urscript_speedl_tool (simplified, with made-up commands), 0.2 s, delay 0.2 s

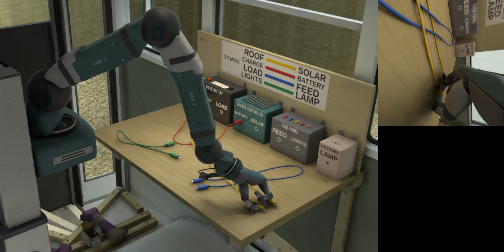R 216 805 1118, 34 80 -49, 82 0 57, 3, tips 18 32 107, 19 56 109, 7 44 69. Base. Camera 806, 0 44 90, 100 -1 0

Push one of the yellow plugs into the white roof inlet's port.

speedl(in_tool([-0.024, 0.005, -0.049, 0.00, 0.00, 0.00]), a=5)
rq_move(253)
set_thumb([-0.006, -0.031, 0.017])
set_index([-0.007, 0.023, 0.019])
set_middle([0.000, 0.000, -0.009])
set_base([0.000, 0.000, 0.00])
